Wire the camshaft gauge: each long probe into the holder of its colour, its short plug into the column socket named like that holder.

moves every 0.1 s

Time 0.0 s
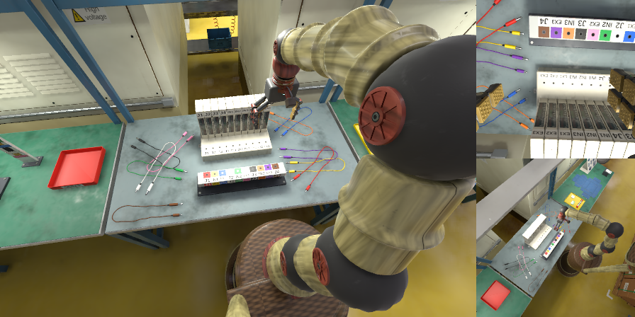C558 R536636374500600500403500477132e545527278

R501499499
B498504498
B494512494
B489524488
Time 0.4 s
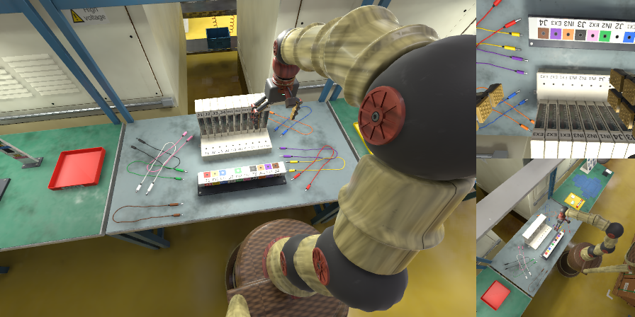C559 R536637373500600499403499477132e544527277

B485535483
R496497496 B482543479
B481545478
B482542479
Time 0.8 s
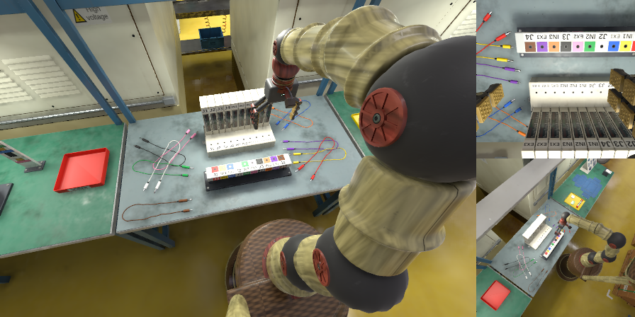C558 R536636374500600500403500477132e547527279

B485535483
B490525488
hold
hold
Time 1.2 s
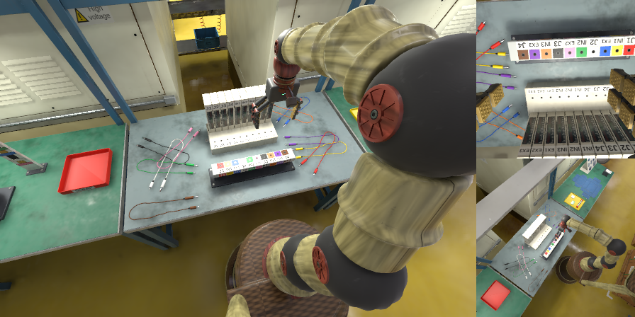C558 R537636375500600500403500477132e546527280

hold
hold
hold
hold
